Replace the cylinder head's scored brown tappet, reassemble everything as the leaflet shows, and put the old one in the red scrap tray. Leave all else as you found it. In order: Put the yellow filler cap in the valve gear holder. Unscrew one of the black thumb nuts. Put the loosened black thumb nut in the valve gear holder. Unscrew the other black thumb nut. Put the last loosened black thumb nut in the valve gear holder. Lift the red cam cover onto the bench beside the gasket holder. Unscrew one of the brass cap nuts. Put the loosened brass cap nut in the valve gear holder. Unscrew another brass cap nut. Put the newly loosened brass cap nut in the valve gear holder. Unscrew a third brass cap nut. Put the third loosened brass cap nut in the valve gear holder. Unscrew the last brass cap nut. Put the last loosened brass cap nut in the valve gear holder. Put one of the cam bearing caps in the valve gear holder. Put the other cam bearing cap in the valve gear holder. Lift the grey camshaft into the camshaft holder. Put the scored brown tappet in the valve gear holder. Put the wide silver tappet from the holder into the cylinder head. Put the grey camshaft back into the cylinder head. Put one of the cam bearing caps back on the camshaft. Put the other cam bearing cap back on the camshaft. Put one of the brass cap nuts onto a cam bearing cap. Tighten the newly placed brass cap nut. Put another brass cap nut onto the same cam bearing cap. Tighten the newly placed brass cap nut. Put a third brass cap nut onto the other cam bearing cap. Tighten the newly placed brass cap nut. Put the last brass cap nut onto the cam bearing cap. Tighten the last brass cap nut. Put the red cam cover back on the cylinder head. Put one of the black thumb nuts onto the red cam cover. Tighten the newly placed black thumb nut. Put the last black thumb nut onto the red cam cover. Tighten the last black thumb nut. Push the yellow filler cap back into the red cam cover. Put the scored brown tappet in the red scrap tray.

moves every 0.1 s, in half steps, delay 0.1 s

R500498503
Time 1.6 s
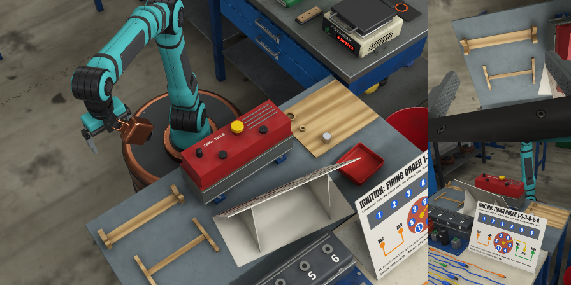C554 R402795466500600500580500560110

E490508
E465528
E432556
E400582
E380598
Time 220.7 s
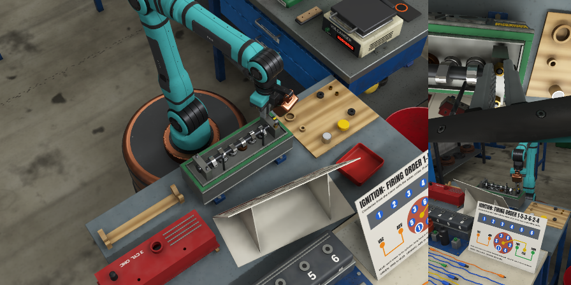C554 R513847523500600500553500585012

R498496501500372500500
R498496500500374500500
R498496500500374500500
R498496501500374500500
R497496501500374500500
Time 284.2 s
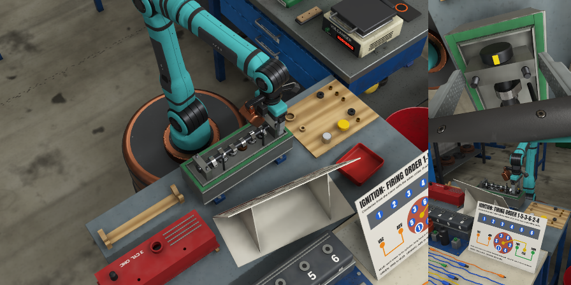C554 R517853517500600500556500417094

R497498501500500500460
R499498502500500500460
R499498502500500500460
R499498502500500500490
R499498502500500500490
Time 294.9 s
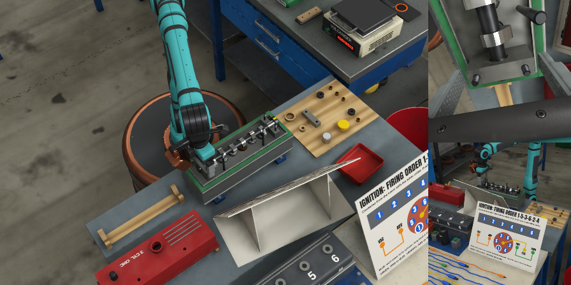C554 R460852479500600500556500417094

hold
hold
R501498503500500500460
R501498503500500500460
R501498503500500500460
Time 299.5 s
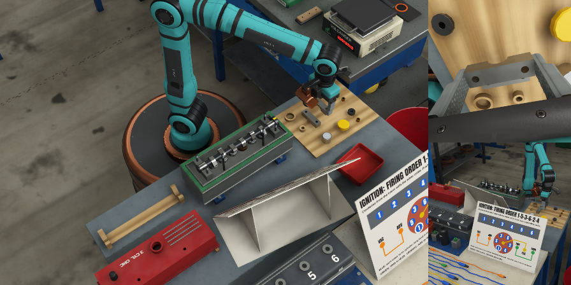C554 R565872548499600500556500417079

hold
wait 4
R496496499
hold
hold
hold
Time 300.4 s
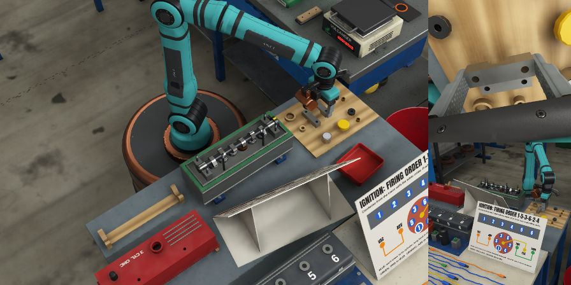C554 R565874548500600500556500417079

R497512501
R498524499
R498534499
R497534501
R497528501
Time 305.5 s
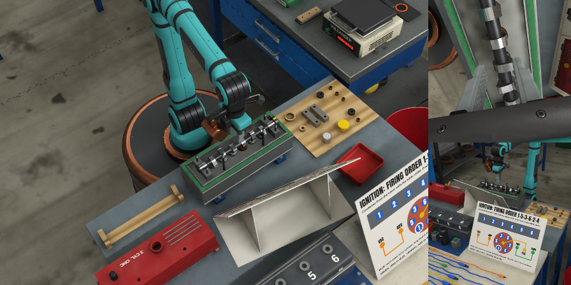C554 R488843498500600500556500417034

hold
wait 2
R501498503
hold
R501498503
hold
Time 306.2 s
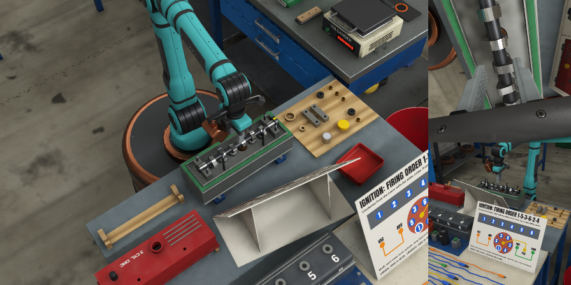C554 R489843498500600500556500417034

hold
R501512503
R501526503
R499538502
R499542502
R499546502
R499544502
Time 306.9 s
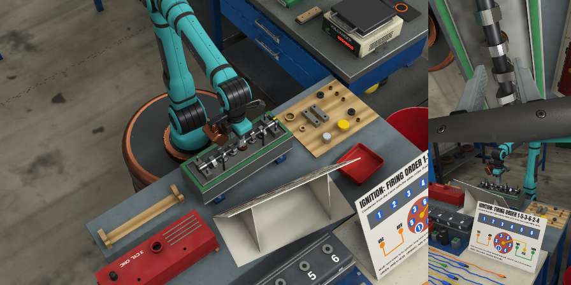C554 R489849498500600500556500417034

R499532502
R499518502
hold
hold
hold
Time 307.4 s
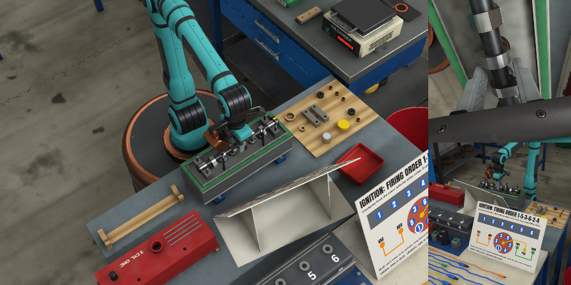C554 R489856498500600500556500417034

R499498502500500500466
hold
hold
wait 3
R499482502
R499462502
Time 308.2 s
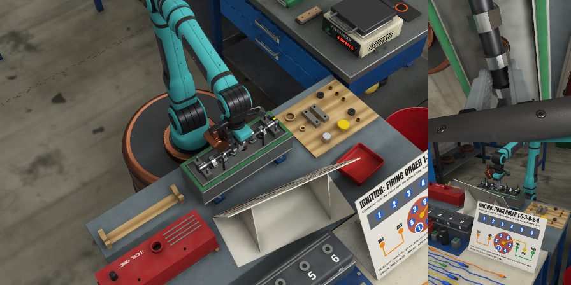C554 R489856498500600500556500417021

R499438502
R498420503
R494394498
R484378492
R461378479
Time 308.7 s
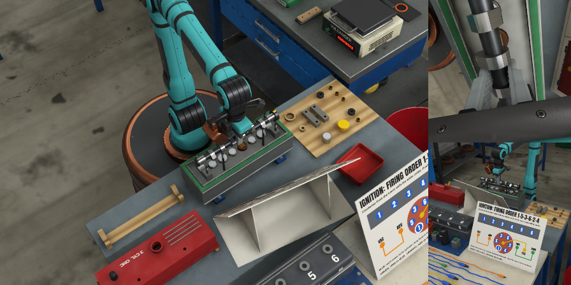C554 R488842498500600500556500417021

R438392467
R415416454
R402438445
R393460441
R389476439499502502500
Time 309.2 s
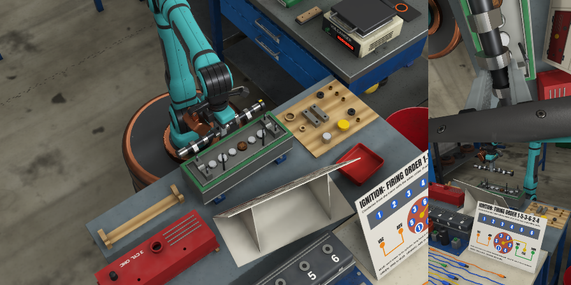C554 R472823488500600500557500418021

R387490439
R388502438
R387512438500502500500
R389518439
R391526440
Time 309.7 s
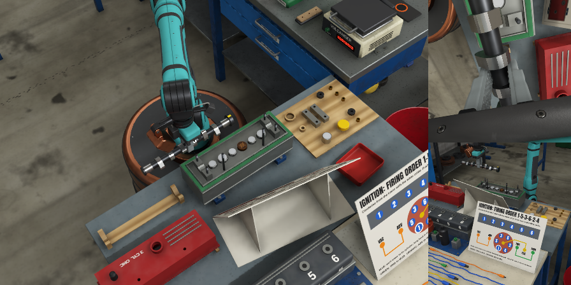C554 R449823475500600500556500417021

R392534442
R396544442
R400550445
R406560449
R413570454
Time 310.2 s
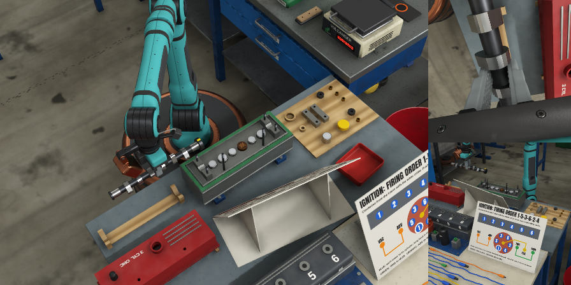C554 R425834461500600500556500417021

R424582459500502500500
R437594468
R458606480
R479612491
R493606500
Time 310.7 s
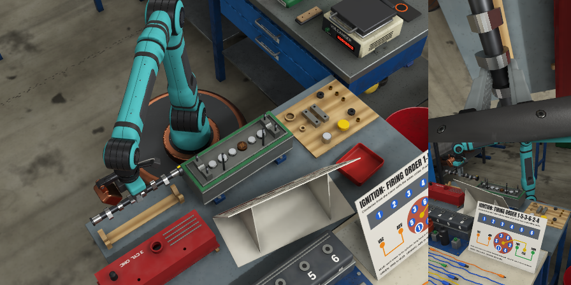C554 R408858452500600500555500416021

R498594503
R499572504
R501550503
R501530503
R501516503
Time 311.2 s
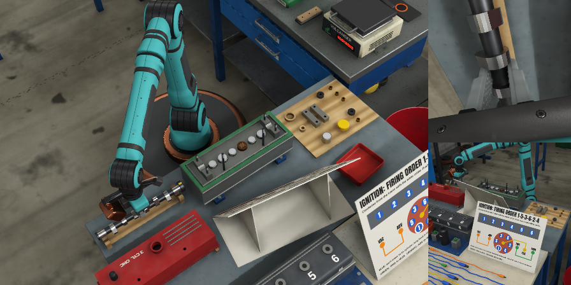C554 R408877451500600500555500416021

R501506503
hold
hold
R499498504
hold
R501490503500500500500
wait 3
R501498503500500500515
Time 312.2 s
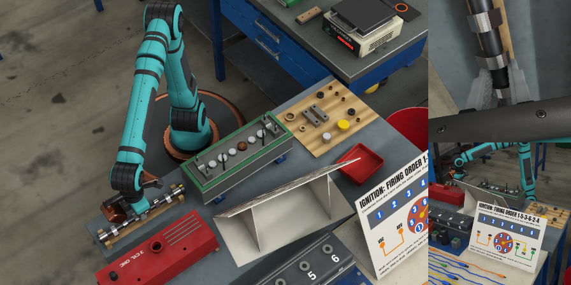C554 R408879451500600500555500417021

R501498503500500500512
hold
hold
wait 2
R499482504
R499464504
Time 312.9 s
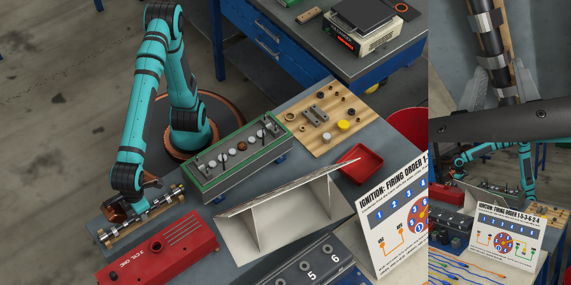C554 R408879451500600500555500417033

R501440506
R509424508
R530408520
R553404533
R571406545
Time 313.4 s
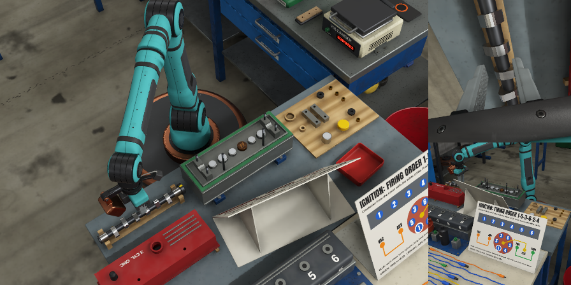C554 R411864453500600500555500417033

R582414550
R589422554
R594428558500500500509
R597434560
R599438561
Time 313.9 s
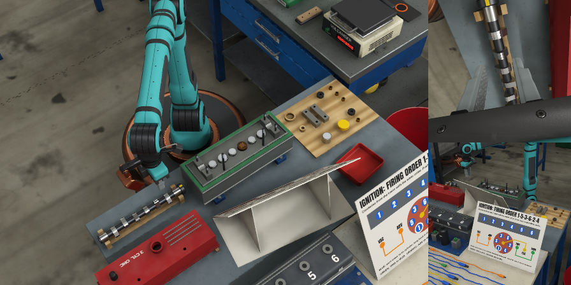C554 R428848463499600500555500417034

R601442562501498498500
R603446561
R606452564
R609460564
R611468565
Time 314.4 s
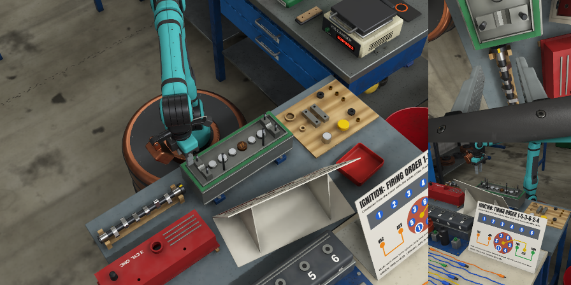C554 R451835477499600500556500417042

R611476565
R611490568
R611504568
R604530563501498498500
R596552558
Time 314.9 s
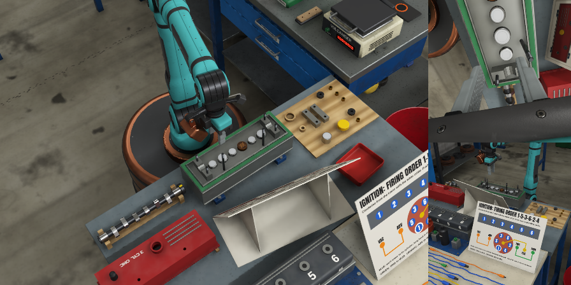C554 R479831493499600500556500417042

R576580545
R555596533
R531592519
R513572509
R502540504
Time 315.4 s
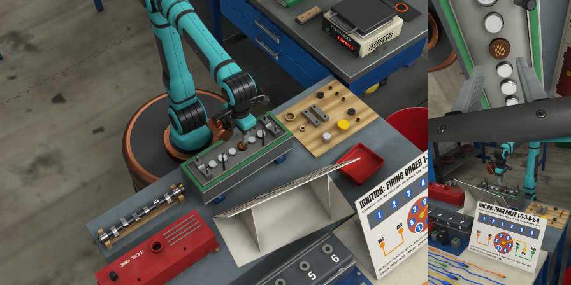C554 R493849501499600500557501418042

R501518503
hold
hold
hold
R499508502
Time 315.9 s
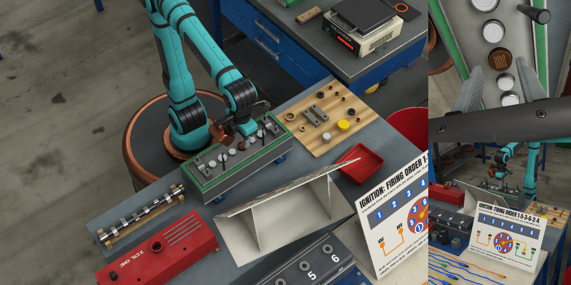C554 R493853501500600500557500418042

R499520502
R500530500
R500532500
R499524502
R499514502
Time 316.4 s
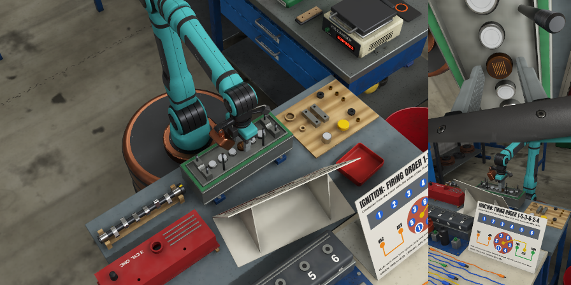C554 R493859501500600500557500418042

hold
hold
hold
R499498502500500500460
R499498502500500500460
R499498502500500500460
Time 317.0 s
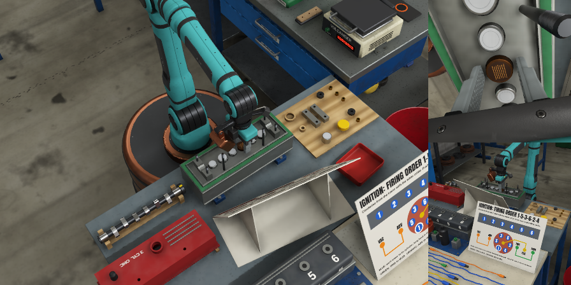C554 R493860501500600500557500418040

hold
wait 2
R499480502
R499462502
R499438502
R502420504
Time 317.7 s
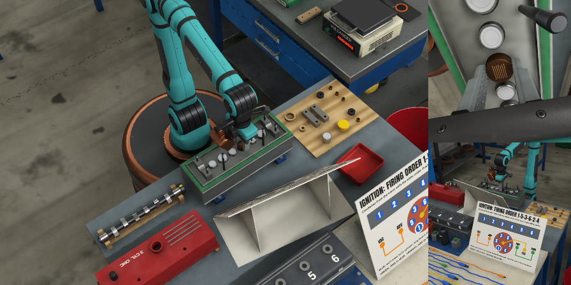C554 R493856501500600500557500418032

R514400512
R529390522
R552398538
R574416551
R594446565
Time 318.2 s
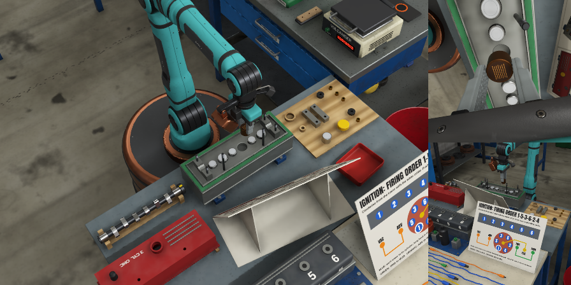C554 R498836504500600500557500418032

R604470571
R607494574
R609508575
R607522574
R607530574
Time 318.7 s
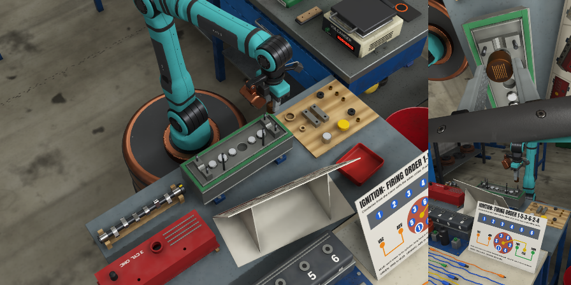C554 R521830519499600500557500418032

R605538573
R604544571
R601550569
R600556566
R597560567
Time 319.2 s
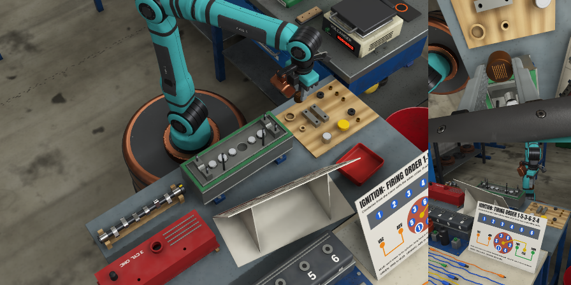C554 R545839535499600500557500418032

R596566566
R592570563
R589576561
R582584557
R572588550
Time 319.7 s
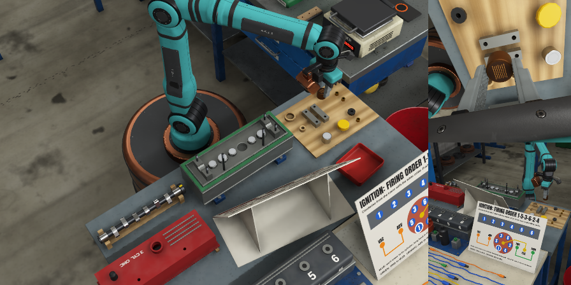C554 R569856551499600500557500418032

R551580535
R529564522
R510538510
hold
hold
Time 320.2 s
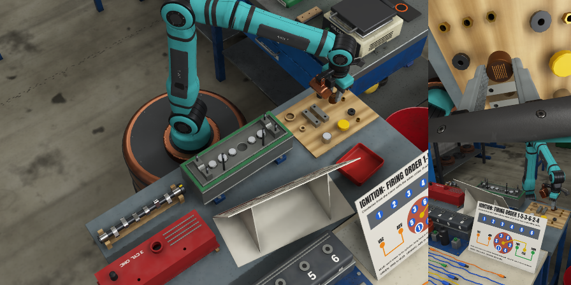C554 R578870557499600500557501418032

hold
hold
hold
R496496499
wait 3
R497510501
R497524501498500499500
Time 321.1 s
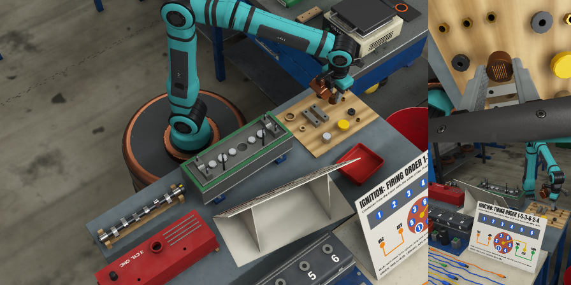C554 R578871557500600500557500418032

R498534499
R497534501
R497526501
R497518501
R497510501
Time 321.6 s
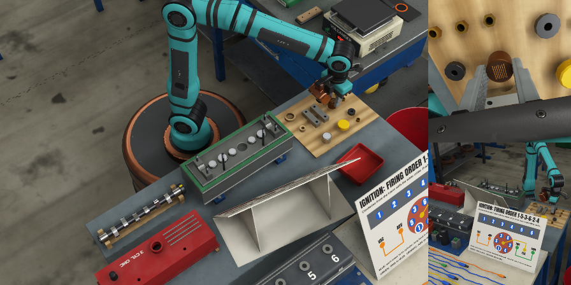C554 R578878557500600500557500418032

hold
hold
R497498501
hold
hold
hold
R497496501
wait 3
R497498501500500500514
R497498501500500500510
hold
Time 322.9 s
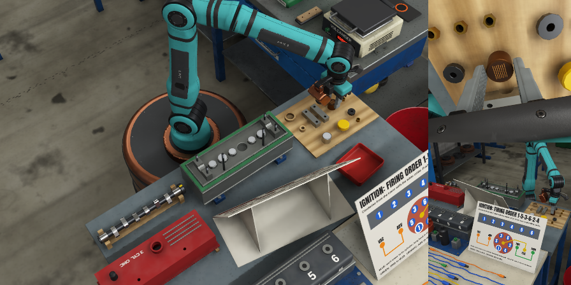C554 R578879557500600500557500418046

hold
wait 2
R498482499
R496466495
R491450477
R484444453
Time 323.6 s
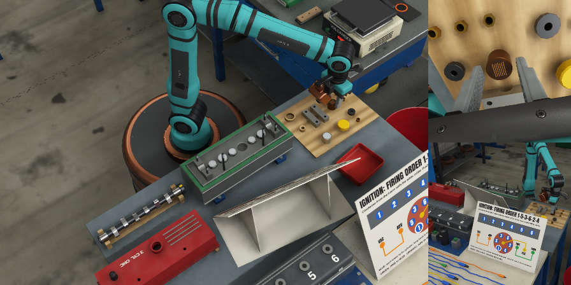C554 R577875556500600500557500418042

R477446424
R470456402
R467470390
R466484384
R467502390
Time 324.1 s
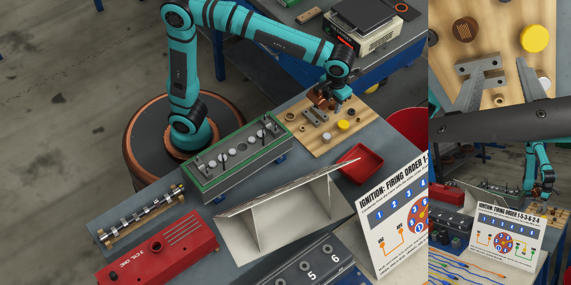C554 R573866539500600500557500418042

R470516402
R478528429
R487532459
R494524484
hold
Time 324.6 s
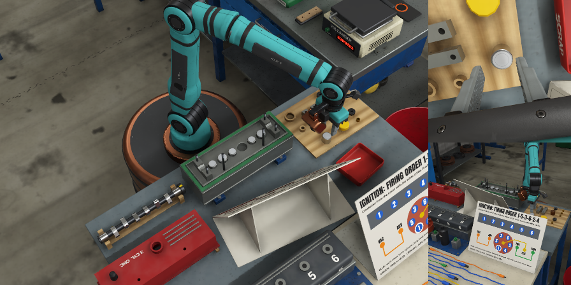C554 R568870520500600500557500418042

hold
R497498501
hold
R497500501
R497508501
R497520501
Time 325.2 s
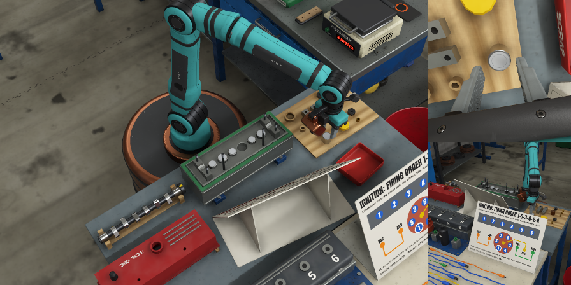C554 R567872519500600500557500418042

R497528501
R497530501
R497524501
R497514501
hold
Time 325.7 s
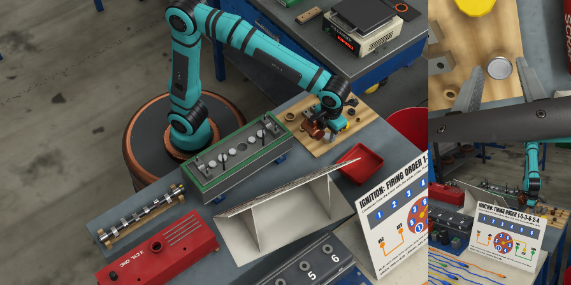C554 R567878519500600500557500418042

hold
R499498502500498500460
R499498502500498500460
R497498501500500500462
R497498500
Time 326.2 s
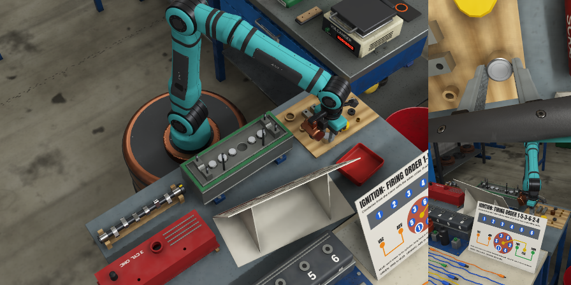C554 R567878519500600500557500418031

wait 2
R496480499
R490458498
R472426495
R455406491
R437394486
